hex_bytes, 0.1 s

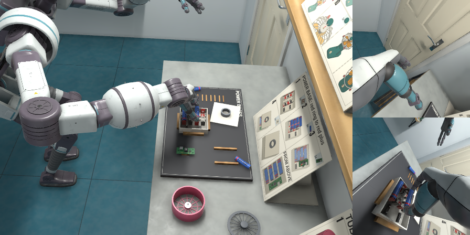R 120 1060 1063, 50 87 1, 4 -3 100, 38, tips 22 17 153, 21 97 154, 8 55 79. L 114 881 1553, 62 46 -63, -51 -37 -77, 119, tips 21 14 152, 30 -130 154, 6 -130 154. Base. Camera 1131, 3 72 69, 100 -4 0

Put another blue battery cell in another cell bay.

805801817800800800CEC800800800800800800800800800800800800800800800000800800800800800800800800800800800800
